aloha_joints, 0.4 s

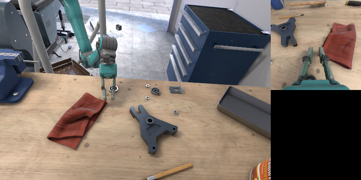R joints 14 35 101 -21 -81 -163, 1034 -261 1044, 66 -52 -53, -62 -78 0, 19. Camera 1384 -524 1491, -46 57 -68, 72 69 9
[0.236, 0.606, 1.758, -0.368, -1.410, -2.839, 0.20]

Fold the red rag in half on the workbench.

[0.279, 0.777, 1.596, -0.429, -1.502, -2.768, 0.20]
